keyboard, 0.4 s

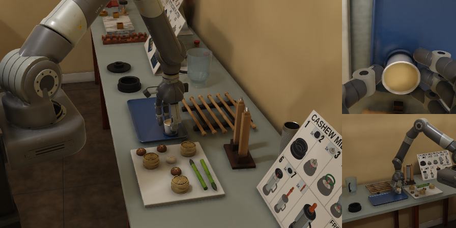R 3 819 1402, 0 100 0, -31 0 95, 47, tips 0 -33 175, 30 28 177, 0 37 178, -30 28 177. Base. Camera 1672, 0 49 87, 100 0 0

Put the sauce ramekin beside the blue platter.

> a1 f2 z5 thumb 0 -10 2 index 0 4 0 middle 0 13 2 ring 0 4 0
